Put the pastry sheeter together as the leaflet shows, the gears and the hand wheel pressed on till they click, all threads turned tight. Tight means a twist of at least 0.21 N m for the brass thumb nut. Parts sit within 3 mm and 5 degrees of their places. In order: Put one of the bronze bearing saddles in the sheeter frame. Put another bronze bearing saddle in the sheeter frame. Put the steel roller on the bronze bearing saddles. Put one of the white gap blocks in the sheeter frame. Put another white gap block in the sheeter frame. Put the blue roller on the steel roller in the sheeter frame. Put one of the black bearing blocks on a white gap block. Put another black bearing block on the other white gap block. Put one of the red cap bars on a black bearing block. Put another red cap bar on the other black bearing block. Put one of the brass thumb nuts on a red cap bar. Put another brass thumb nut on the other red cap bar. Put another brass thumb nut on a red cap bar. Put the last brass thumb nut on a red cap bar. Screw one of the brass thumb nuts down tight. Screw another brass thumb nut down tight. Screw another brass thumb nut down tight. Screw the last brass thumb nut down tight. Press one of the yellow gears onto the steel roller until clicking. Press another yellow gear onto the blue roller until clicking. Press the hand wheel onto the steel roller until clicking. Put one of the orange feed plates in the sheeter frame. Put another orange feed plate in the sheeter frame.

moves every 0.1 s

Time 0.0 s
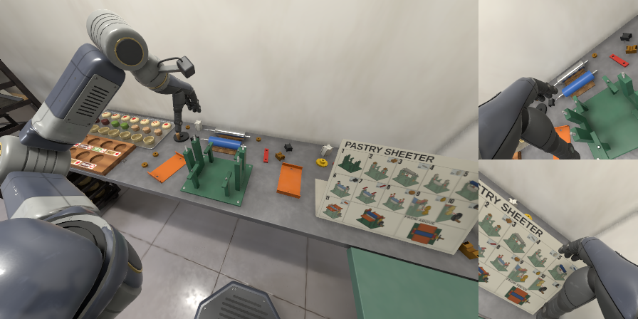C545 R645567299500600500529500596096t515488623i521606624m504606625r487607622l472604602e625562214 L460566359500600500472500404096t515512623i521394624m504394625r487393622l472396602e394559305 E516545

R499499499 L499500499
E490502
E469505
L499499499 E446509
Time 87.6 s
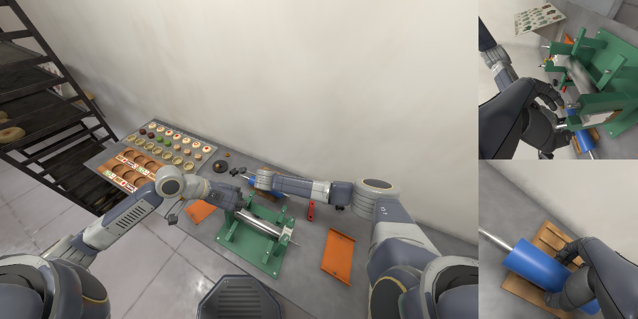C548 R531669357500600500549500587047t515515625i524577626m506577626r490540566l479539560e585595298 L493628318531579552414501550040t515481624i524425625m506426625r490459566l478461559e395610268 E500548

Rt501514498i499494499m500493498r500500499l500500499
Rt502531492i499488497m500487495r500500497l500500497
Rt504543485i498482495m499481493l501500497
R500494499t504541486r500500497 L498495500499499499500
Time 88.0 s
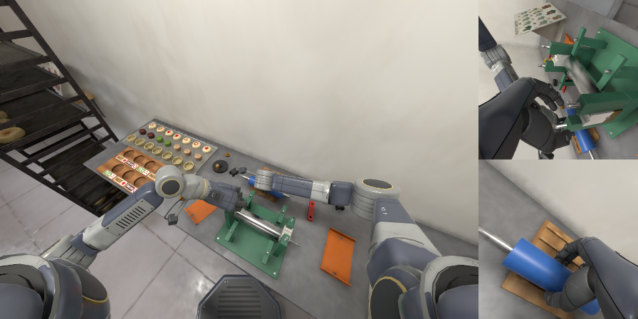C548 R531669356500600500549500587043t515517624i524576625m506576625r490540564l479539557e585595298 L493628318531579552414501550040t515481624i524425625m506426625r490459566l478461559e395610267 E500548

R500483499t504542485i498477494m499477492r500500497l501501497 L496486501499496499500
R500469500 L491483504497492499500
R500457500r500500497e508482505 L485485507495487498500
R500449499501499500500r500500497l500500498e509477506 L478487510493481497500
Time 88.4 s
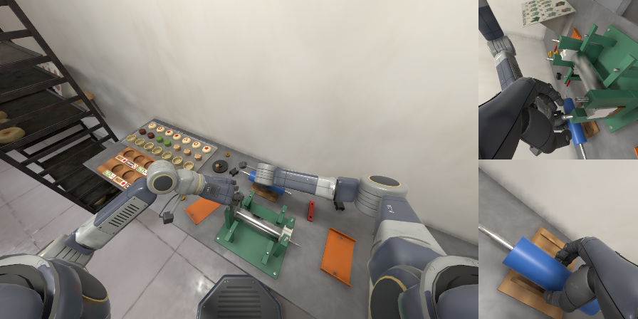C548 R531658356500600500549500587043t516517625i524576625m506575625r490540561l479540554e587590299 L489623320527581552408505539040t515481624i524425625m506426625r490459566l478461559e393609266 E500548

R500442498500498500500e510473506 L473487513491476496500
R499438496500496500500e510471505 L469486516489472495500
R498435494500492500500t503542484r500501498l500501498e513469502 L466484518489470495500
R498437490500485500500e517468497 L465483519489469495500
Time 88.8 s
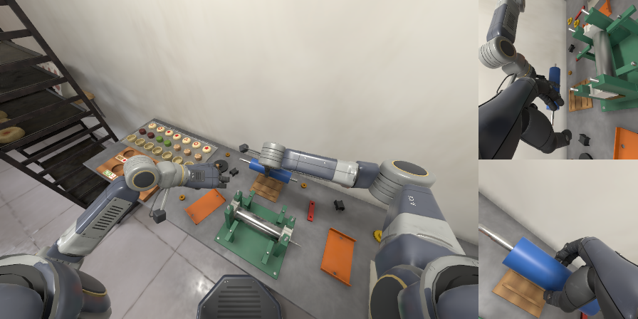C548 R531636355500600501545500590043t516517625i524575625m506575625r490540558l479540553e593578300 L477618326514587547401514505040t515481624i524425625m506426625r490459566l478461559e391609261 E500548

R497441486500477500500e521470491 L464484519488468495500
R496452482500471500500r499501499l500501499e524476485 L464484519488468495500
R495466481500468500500e524486481 L464483519488468495500
R494479480500467500500e523492479 L465483520488468495500
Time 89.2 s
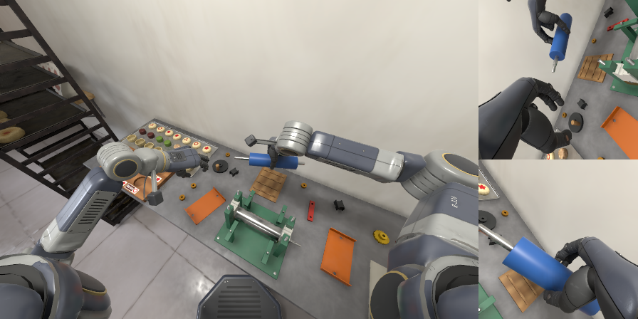C548 R529612348500600501503499600043t516517624i524575625m506575625r490541557l478542551e603568294 L459610336500595532415517450040t515481624i524425625m506426625r490459566l478461559e388605262 E500548

R495489481500467500500r500502499e519499479 L464483520488468495500
R495495481500467500500e519503478 L464484520488469495500
R495497480500467500500e514505481 L465484519488470495500
R494498480500467500500e511506484 L467485517489472495500
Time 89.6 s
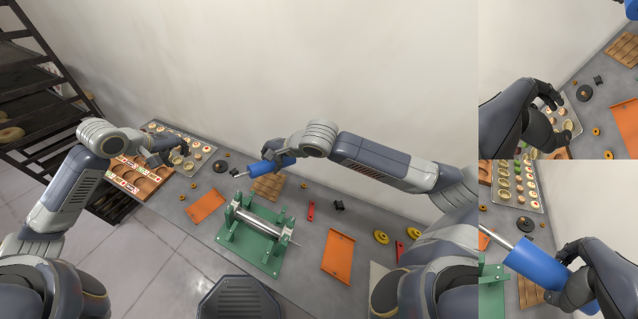C548 R527610341500600501460500592043t516517624i524576625m506575625r490543556l478542551e611568285 L445604344497599515444511418040t515481624i524425625m506426625r490459566l478461559e385597269 E500548

R494498480500467500500e508508487 L471487515491475496500
R495498481500467500500e505507491 L477490512493480497500
R495499480500467500500e502509495 L483492508495485498500
R495498480500467500500e499510499 L489495505497491499500
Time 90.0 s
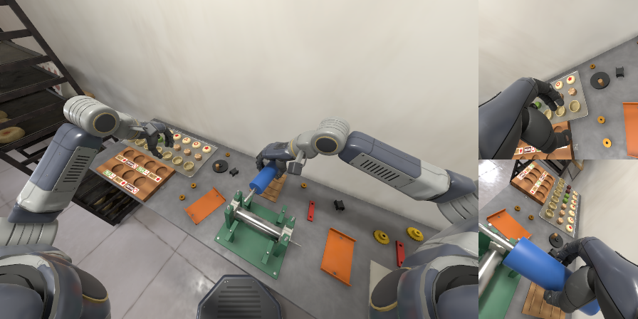C548 R524610332500600501418500557043t516517624i524575625m506575625r490543556l478542551e613572280 L432599350500600501478501402040t515481624i524425625m506426625r490459566l478461559e384590274 E500548

R495498480500467500500e496510503 L495497501499496500500
R494498480499466500500e492509509
R494498480500466500500e490507512
R495498480500467500500e490504513
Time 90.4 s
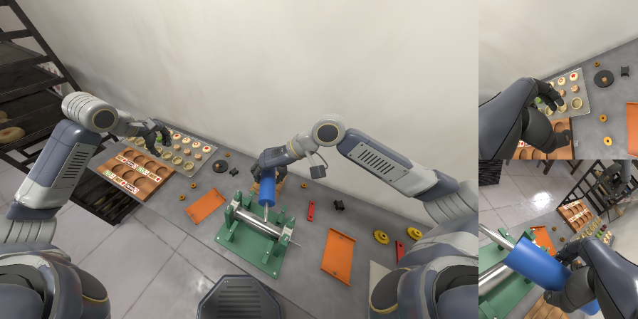C548 R522610324500600500400500509043t516517624i524575625m506575625r490543556l478542551e611576283 L431598351500600500482500402040t515481624i524425625m506426625r490459566l478461559e383589274 E500548

R495498480500467500500e488504515
R494498480500467500500t502542484e485502518
R494498480500467500500e484500519
R495498480500467499500e482499520
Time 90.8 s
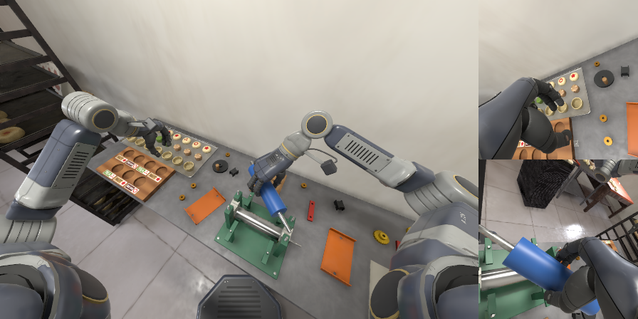C548 R519610316500600500408500460043t515517624i524575625m506575625r490543556l478542551e605577290 L431598351500600500481500402040t515481624i524425625m506426625r490459566l478461559e384589274 E500548

R495498480500467499500e481498520
R495503481500467500500e480499519
R495511481500468500500e480502517
R496521484500475500500e483509511
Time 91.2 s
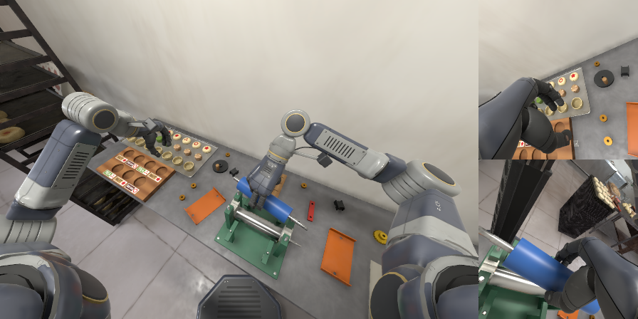C548 R517613308500600500438500421043t514517624i524575625m506576625r490543556l478542551e597577298 L431598351500600500481500402040t515481624i524425625m506426625r490459566l478461559e384589274 E500548

R498531490500485500500e489514504
R500533495500493500500e495514499
R501527497500497500500
R501516498 L501499499
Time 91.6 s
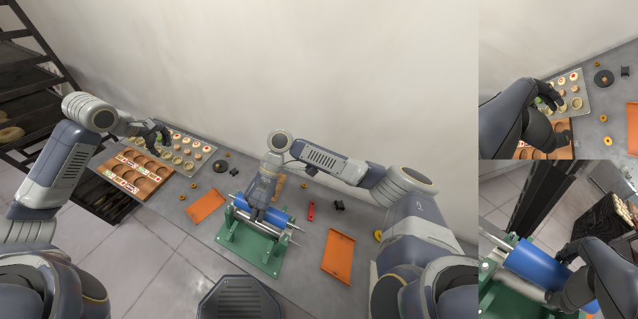C548 R516625305500600500451500413043t514517624i524575625m506576625r490543556l478542551e594583298 L431598351500600500481500402040t515481624i524425625m506426625r490459566l478461559e384589274 E500548

R501506499
R500499499
hold
hold
